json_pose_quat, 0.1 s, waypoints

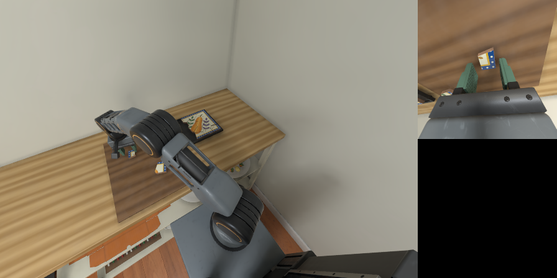R 578 250 53, 0 0 -100, 15 99 0, 45. Base. Camera 7 128 646, 56 -33 -76, -51 -86 0
{"arm": {"position": [0.578, 0.250, 0.053], "rotation": [0.001, -0.076, -0.997, 0.001], "gripper": 0.045}, "base": [0.000, 0.000, 0.000]}

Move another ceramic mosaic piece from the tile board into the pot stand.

{"arm": {"position": [0.579, 0.250, 0.033], "gripper": 0.042}}
